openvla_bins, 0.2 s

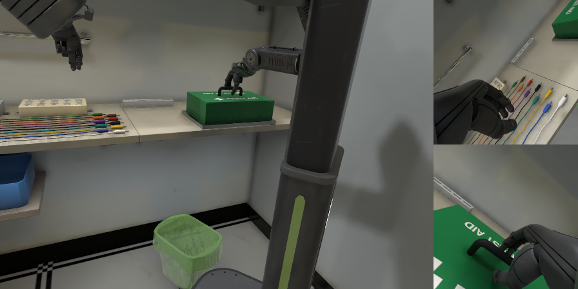R 56 -222 1142, -25 80 54, -35 -59 73, 31, tips 12 18 104, 21 61 106, 5 62 105, -8 34 51, -18 33 46. L -389 -215 768, -7 93 35, 22 36 -91, 9, tips 13 -28 104, 20 -50 105, 5 -50 105, -8 -34 55, -18 -33 50. Base. Camera 1107, 7 -93 -35

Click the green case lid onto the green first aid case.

130 108 121 128 126 127 127 128 130 129 127 128 128 128 128 128 128 128 130 128 127 129 128 128 128 128 128 128 30 128 128 128 128 128 128 128 128 128 128 128 128 128 128 128 128 128 128
